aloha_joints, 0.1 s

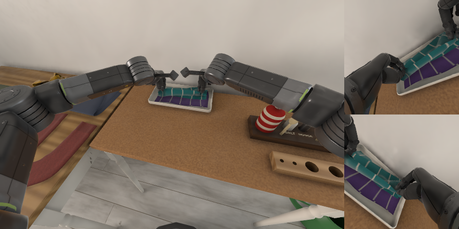R joints 101 14 -90 71 51 -60 59, 708 1 65, 17 5 -98, 97 14 17, 0, tips 13 39 125, 25 47 125, 5 50 126, -10 43 56, -22 42 51. L joints 100 41 -89 91 -131 63 -117, 677 186 63, 18 -1 -98, -98 -3 -17, 0, tips 20 -54 120, 23 -66 125, 6 -52 123, -10 -43 56, -22 -42 51. Torso joints 157. Base. Head 12 36. Camera 183 19 453, 66 16 -73, 20 -98 -4
[1.745, 0.708, -1.546, 1.594, -2.293, 1.099, -2.051, 0.00, 0.020, -0.054, 0.120, 0.023, -0.066, 0.125, 0.006, -0.052, 0.123, -0.010, -0.043, 0.056, -0.022, -0.042, 0.051, 1.764, 0.243, -1.563, 1.238, 0.891, -1.049, 1.038, 0.00, 0.013, 0.039, 0.125, 0.025, 0.047, 0.125, 0.005, 0.050, 0.126, -0.010, 0.043, 0.056, -0.022, 0.042, 0.051, 0.157, 0.000, 0.000, 0.000, 0.202, 0.621]

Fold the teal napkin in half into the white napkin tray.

[1.759, 0.708, -1.541, 1.597, -2.279, 1.114, -2.061, 0.00, 0.018, -0.069, 0.112, 0.022, -0.054, 0.121, 0.005, -0.043, 0.118, -0.010, -0.043, 0.056, -0.021, -0.041, 0.051, 1.773, 0.248, -1.552, 1.244, 0.905, -1.058, 1.032, 0.00, 0.018, 0.071, 0.110, 0.019, 0.034, 0.118, 0.005, 0.034, 0.117, -0.010, 0.043, 0.056, -0.021, 0.041, 0.051, 0.157, 0.000, 0.000, 0.000, 0.200, 0.620]
